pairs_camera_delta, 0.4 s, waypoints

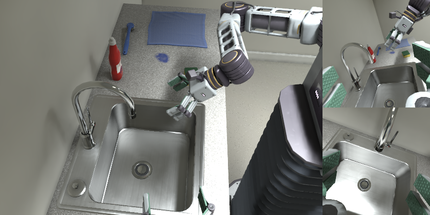R 33 -22 935, -76 39 52, 4 -76 64, 112. L 28 195 654, -14 -71 69, 99 -9 11, 112. Camera 1909, 0 -64 -77

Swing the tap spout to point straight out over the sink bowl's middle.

done
